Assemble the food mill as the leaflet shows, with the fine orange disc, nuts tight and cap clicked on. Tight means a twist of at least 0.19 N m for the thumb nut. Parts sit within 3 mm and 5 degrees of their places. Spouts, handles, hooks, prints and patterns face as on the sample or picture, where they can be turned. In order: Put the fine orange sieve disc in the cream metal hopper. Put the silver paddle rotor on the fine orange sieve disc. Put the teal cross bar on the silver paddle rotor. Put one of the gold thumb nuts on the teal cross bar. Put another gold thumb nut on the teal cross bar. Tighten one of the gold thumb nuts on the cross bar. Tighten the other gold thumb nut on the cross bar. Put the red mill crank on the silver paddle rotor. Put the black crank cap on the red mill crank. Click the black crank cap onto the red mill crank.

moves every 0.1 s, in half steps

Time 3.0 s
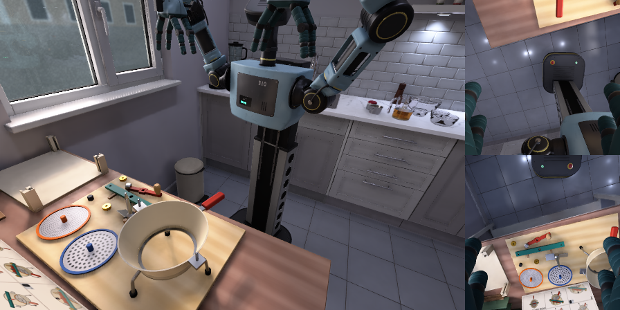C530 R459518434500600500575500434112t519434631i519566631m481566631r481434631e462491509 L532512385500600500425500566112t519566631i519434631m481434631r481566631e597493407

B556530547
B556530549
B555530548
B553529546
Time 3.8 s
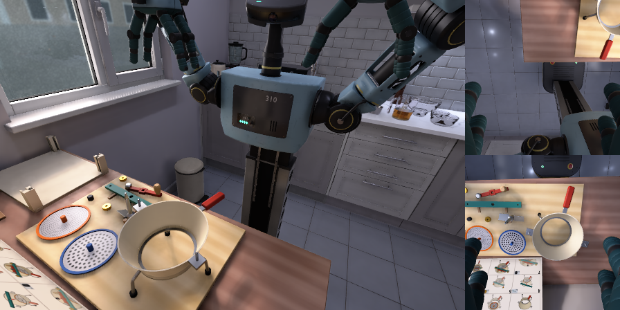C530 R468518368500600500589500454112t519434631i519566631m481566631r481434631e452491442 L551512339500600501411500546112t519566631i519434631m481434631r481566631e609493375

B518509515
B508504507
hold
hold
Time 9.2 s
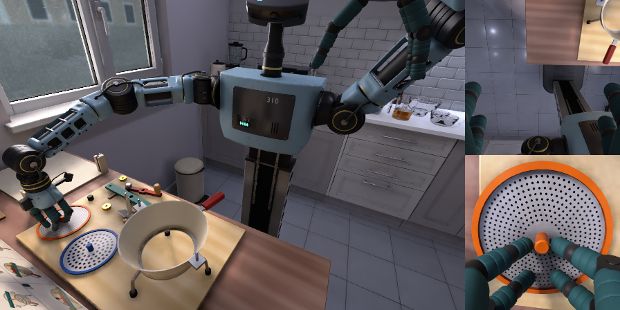C530 R374636367500600500595500468015t519484631i519515631m481515631r481485631e415555427 L552512336500600500411500545112t519566631i519434631m481434631r481566631e610493371

Rt500504500
Rt500506498i500490496m500490496r500510496
R504496502t500514494i500478489m500479489r500521489
R504476502t500518491i500472484m500475485r500525485
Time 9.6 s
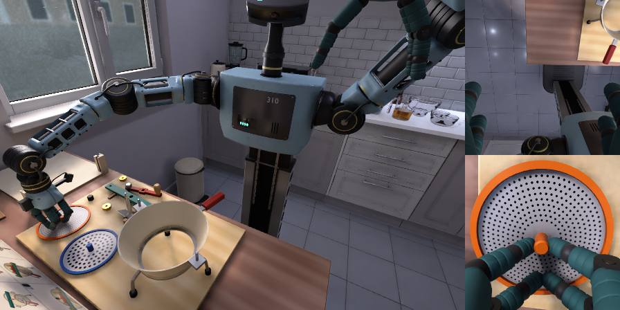C530 R374636367500600500595500468008t519487630i519512630m481506628r481494628e415555427 L552512336500600500411500545112t519566631i519434631m481434631r481566631e610493371

R506450501t500515493i500476487m500483490r500517490
R518414496i500477488m500484491r500516491
R537388490500498500500m500484492r500516492
R562374480t500514494
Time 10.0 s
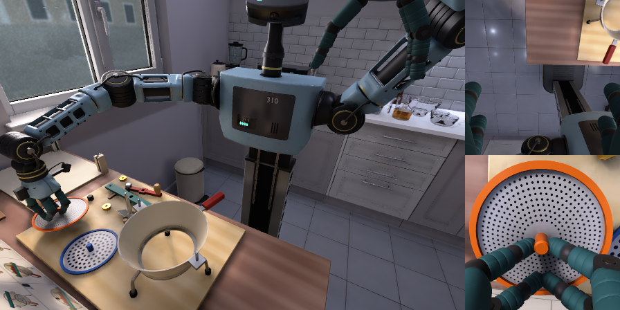C530 R376624366500600500595500468008t519488630i519512630m481505628r481495628e414550430 L552512336500600500411500545112t519566631i519434631m481434631r481566631e610493371

R587374471500496500500i500478489m500485492r500515492
R607382463500494500500m500485492r500515492
R622394459e507448499
R633406456503494499500t500512495i500480490m500486493r500514493e513452489
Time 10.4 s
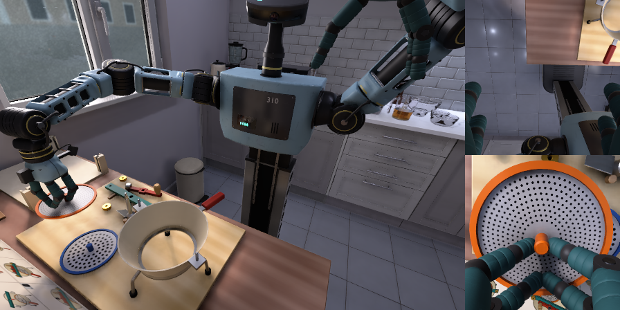C530 R392606360499600499596500471008t519488630i519512630m481505628r481495628e414542434 L552512336500600500411500545112t519566631i519434631m481434631r481566631e610493371

R639418453503494499500m500487493r500513493e516456472
R645430451501492498500e519460463
R650438449501492498500i500481491
R653448448501492498500
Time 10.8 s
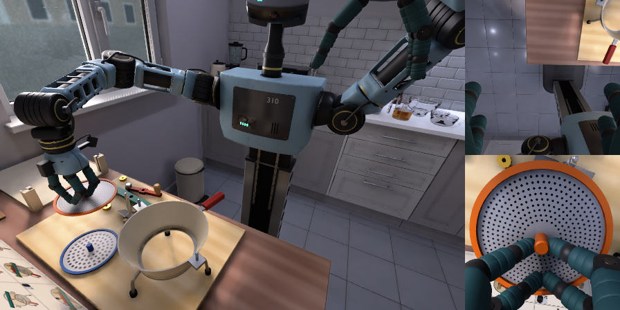C530 R414596352499600500597501474008t519488630i519512630m481505628r481495628e416535430 L552512336500600500411500545112t519566631i519434631m481434631r481566631e610493371

R656456446501492498500
R658466447t500511495m500488494r500512494
R659474445501494498500
R659486445500492500500
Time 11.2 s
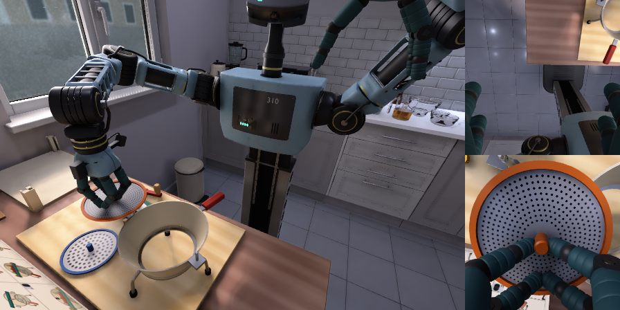C530 R437590344499600500597501477008t519487630i519512630m481506628r481494628e422530420 L552512336500600500411500545112t519566631i519434631m481434631r481566631e610493371

R658500447498492499500e559484416
R650522449499492497500e564494416
R636542455499494497500t500512495r500513493
R603556466
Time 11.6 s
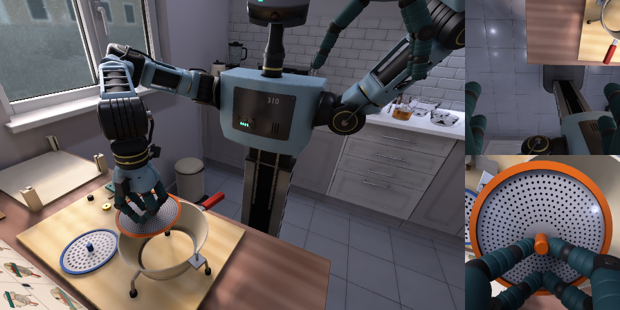C530 R460594336499600501598501481008t519487630i519512630m481506628r481494628e431529407 L553512336500600500411500545112t519566631i519434631m481434631r481566631e610493371

R567560478
R534546491498498499500
hold
hold
